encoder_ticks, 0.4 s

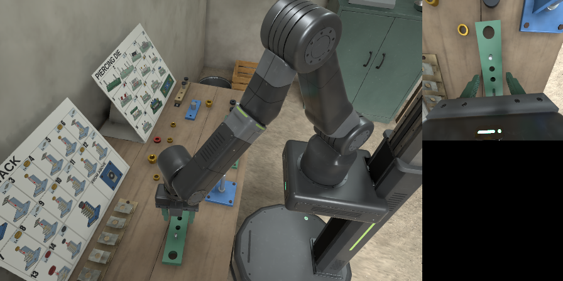R joints -38 48 90 0 42 -56, 487 248 46, 0 0 -100, -100 -6 0, 60. Torso joints 465. Base. Camera 381 665 775, 6 -71 -70, -99 -14 6
1619,2591,3077,2048,2523,1415,60,465,0,0,2048

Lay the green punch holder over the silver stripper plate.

1619,2630,3078,2048,2482,1415,60,465,0,0,2048
